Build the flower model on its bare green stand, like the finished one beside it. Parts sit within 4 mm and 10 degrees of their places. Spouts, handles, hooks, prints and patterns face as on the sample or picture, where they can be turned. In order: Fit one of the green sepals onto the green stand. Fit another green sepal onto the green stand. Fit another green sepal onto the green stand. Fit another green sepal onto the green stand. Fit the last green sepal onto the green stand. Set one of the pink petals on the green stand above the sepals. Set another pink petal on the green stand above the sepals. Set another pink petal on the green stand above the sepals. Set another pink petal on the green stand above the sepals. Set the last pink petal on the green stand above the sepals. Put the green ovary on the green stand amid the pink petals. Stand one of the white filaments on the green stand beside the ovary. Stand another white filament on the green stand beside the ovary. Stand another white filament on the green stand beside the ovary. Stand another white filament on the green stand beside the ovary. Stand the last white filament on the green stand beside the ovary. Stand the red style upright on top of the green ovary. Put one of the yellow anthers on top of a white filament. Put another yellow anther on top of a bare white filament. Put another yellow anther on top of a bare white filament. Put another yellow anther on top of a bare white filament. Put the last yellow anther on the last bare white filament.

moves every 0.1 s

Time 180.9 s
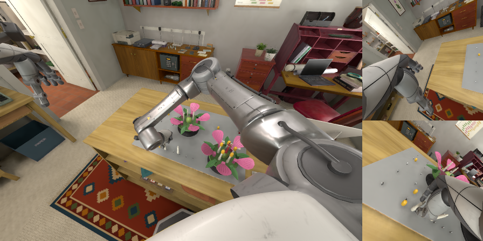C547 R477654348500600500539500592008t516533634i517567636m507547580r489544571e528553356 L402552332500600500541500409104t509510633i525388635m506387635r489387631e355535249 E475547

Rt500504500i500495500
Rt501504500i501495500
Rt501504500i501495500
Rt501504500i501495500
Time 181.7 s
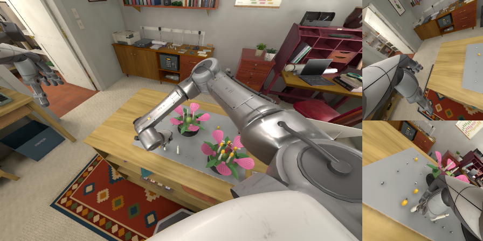C547 R477654348500600500539500592000t517538634i518559635m507547579r489544570e528554356 L402552332500600500541500409104t509510633i525388635m506387635r489387631e355535249 E475547

R501495500t502522492m500500497r500500497
R501484499t502521492m500500497r500500497
R502472500500501500500t502521492m500500497r500500497
R505460502501503499500t502521492m500500497r500501497
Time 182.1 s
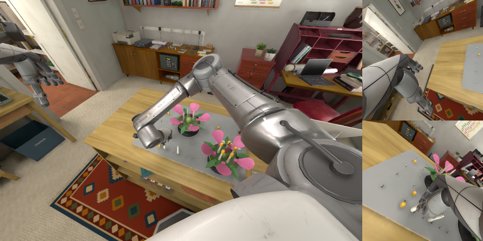C547 R477648348500600500539500592000t517539634i518558635m507547574r489544565e529549356 L402552332500600500541500409104t509510633i525388635m506387635r489387631e355535249 E475547

R508452505501504499500t502521492m500500497r500501497
R514452510501504499500t502521492m500500497r500501497
R521456515502504499500t502521492m500500497r500501497
R529464522502505499500t502521492m500500497
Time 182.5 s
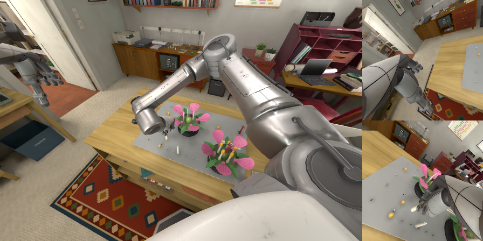C547 R481631351501600502544497590000t517539634i518558635m507548571r489545562e537534357 L402552332500600500541500409104t509510633i525388635m506387635r489387631e355535249 E475547

R534473527501505498500t502521492m500501497r500501499
R538482531502505498500t502521492r500501499e538481499
R539489532502504499500t502521492e537486497
R540494532502504499500t502521492
